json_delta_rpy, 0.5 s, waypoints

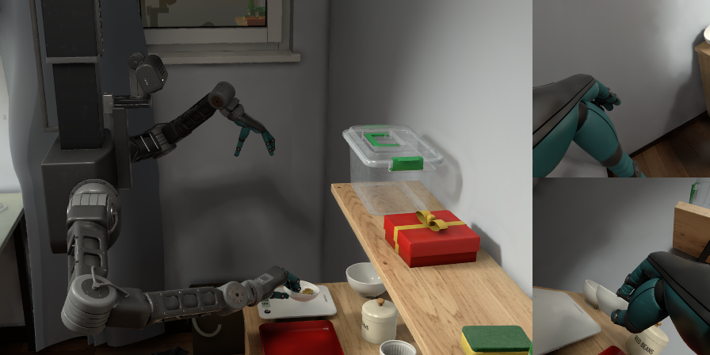R 534 -276 121, 57 41 -71, 58 41 70, 0, tips 15 39 123, 21 54 124, 4 52 124, -12 55 121. L 509 336 319, 0 0 -100, -100 0 0, 96, tips 15 12 123, 21 -106 124, 4 -106 125, -13 -107 122. Base. Camera 287 -1911 1027, 11 94 -33, 99 -12 0

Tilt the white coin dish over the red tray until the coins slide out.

{"right": {"position": {"x": 0.7, "y": -0.1, "z": -28.5}, "rotation": {"roll": 0.0, "pitch": -0.1, "yaw": 0.0}, "thumb": {"thumb_x": -2.7, "thumb_y": 10.6, "thumb_z": -3.9}, "index": {"index_x": -0.4, "index_y": -8.0, "index_z": -3.4}, "middle": {"middle_x": 0.1, "middle_y": -1.0, "middle_z": -0.6}, "ring": {"ring_x": 0.4, "ring_y": -3.6, "ring_z": -1.6}}, "left": {"position": {"x": 0.3, "y": 0.0, "z": -29.5}}}
